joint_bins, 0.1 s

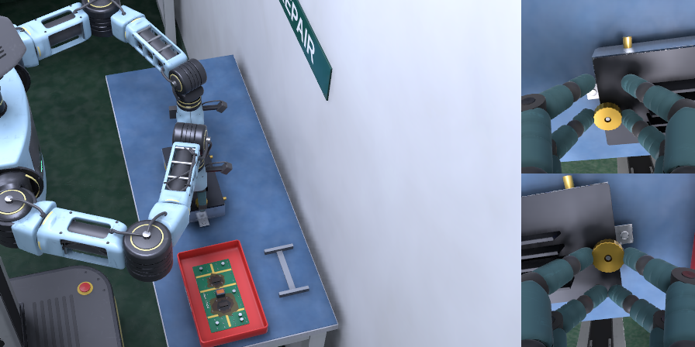R joints 90 36 -91 105 89 -89 166, 449 -104 867, 0 0 -100, -13 -99 0, 21, tips 19 -19 131, 19 19 131, -19 8 128, -19 -8 128. L joints 91 30 -92 94 -89 88 -33, 484 87 867, 0 0 -100, -12 -99 0, 21, tips 19 19 131, 19 -19 131, -19 -20 132, -19 19 131. Torso joints 607. Base. Camera 253 -1244 2349, 19 61 -77, 96 -26 3

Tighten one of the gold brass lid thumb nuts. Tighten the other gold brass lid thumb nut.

127 131 129 128 127 127 81 54 128 126 129 128 131 128 128 130 128 128 126 128 127 130 129 129 129 129 171 81 128 128 128 128 128 128 128 127 128 128 129 128 128 128 128 128
